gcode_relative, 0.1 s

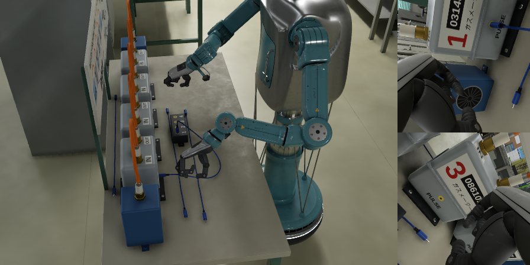R 476 -97 148, 5 -33 -94, 100 -4 7, 12, tips 17 28 107, 18 66 108, 6 44 74. L 479 461 147, 11 52 -85, -98 21 1, 12, tips 18 -28 106, 17 -67 108, 7 -43 74. Base. Camera 590 1507 1204, -10 -77 -63, -99 13 -1

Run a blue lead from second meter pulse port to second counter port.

T1 G91 G1 X2.6 Y-4.6 Z-8.3 A-2.2 B1.1 C0.5 S12.3
T2 G91 G1 X2.3 Y4.3 Z-8.5 A0.6 B0.0 C3.0 S12.5
